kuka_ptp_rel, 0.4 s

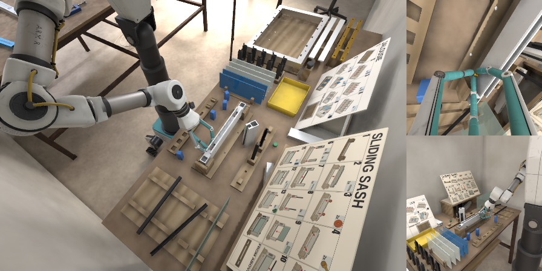R joints 57 61 -115 123 8 -60 101, 449 -240 856, 46 -2 -89, 89 -6 46, 8, tips 0 -8 198, 10 4 199, -11 4 199. Torso joints 529. Base. Camera 668 -545 1590, -31 40 -86, 86 51 -7

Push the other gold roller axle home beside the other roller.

GRIP(0.0)
SET_index({index_x 0.8, index_y 1.0, index_z -0.3})
SET_middle({middle_x -1.0, middle_y -0.5, middle_z 0.5})
